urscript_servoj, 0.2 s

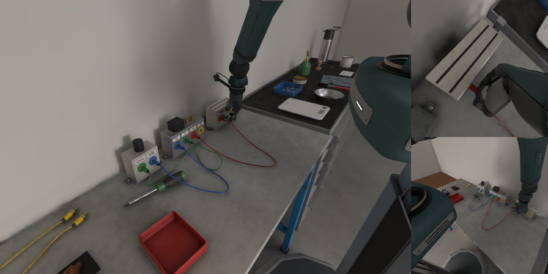R joints 35 68 87 22 73, 512 -279 44, 24 54 -81, -23 -78 -59, 0, tips 16 40 107, 18 54 110, 6 45 63. Torso joints 858. Base. Camera 247 515 504, 35 -76 -54, -91 -41 -2
servoj([0.6192, 1.1929, 1.5097, 0.3800, 1.2804])
rq_move(255)
set_thumb([0.016, 0.040, 0.107])
set_index([0.018, 0.054, 0.110])
set_middle([0.006, 0.045, 0.063])
set_torso([0.858])
set_base([0.000, 0.000, 0.0000])

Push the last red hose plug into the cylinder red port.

servoj([0.6154, 1.1968, 1.4886, 0.3806, 1.2807])
set_thumb([0.022, 0.067, 0.083])
set_index([0.027, 0.025, 0.083])
set_middle([0.006, 0.046, 0.063])
